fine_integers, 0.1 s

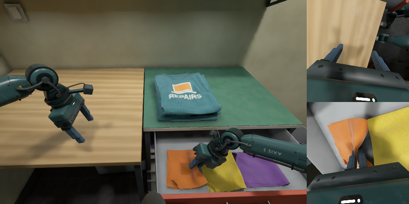R 418 -166 698, 0 46 -89, 1 -89 -46, 8. L 454 235 895, 0 -25 -97, -100 -2 0, 87. Base. Head 0 40. Camera 114 0 1296, 77 0 -64, 0 -100 0
41847,-16554,69845,-26635,-92,-3,770,45355,23541,89500,21100,-20622,2676,8668,0,0,0,8,6976

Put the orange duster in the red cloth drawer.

41847,-16516,69864,-26984,-93,-1,1470,45361,23535,89496,21098,-20621,2678,8668,0,6,0,-5,6961
